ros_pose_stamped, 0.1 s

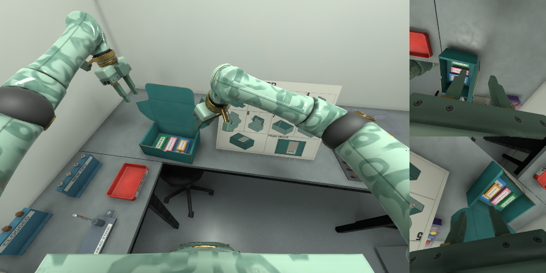R 505 9 159, 22 32 -92, -63 77 11, 42. L 619 292 210, -5 -23 -97, 97 -22 0, 44. Base. Head 0 50. Camera 136 0 530, 64 0 -77, 0 -100 0
right_pose: {position: {x: 0.5049, y: 0.0085, z: 0.1591}, orientation: {x: -0.322, y: 0.926, z: 0.117, w: 0.160}}
right_gripper: {position: 0.0424}
left_pose: {position: {x: 0.6192, y: 0.2920, z: 0.2104}, orientation: {x: 0.776, y: 0.619, z: -0.093, w: 0.074}}
left_gripper: {position: 0.0444}
base: {forward: 0.0000, left: 0.0000, turn_left: 0.000}
head: {pan: 0.000, tilt: 0.871}

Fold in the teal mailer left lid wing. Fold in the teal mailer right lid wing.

right_pose: {position: {x: 0.5056, y: -0.0074, z: 0.1682}, orientation: {x: -0.382, y: 0.897, z: 0.138, w: 0.173}}
left_pose: {position: {x: 0.6192, y: 0.2921, z: 0.2104}, orientation: {x: 0.776, y: 0.619, z: -0.093, w: 0.074}}
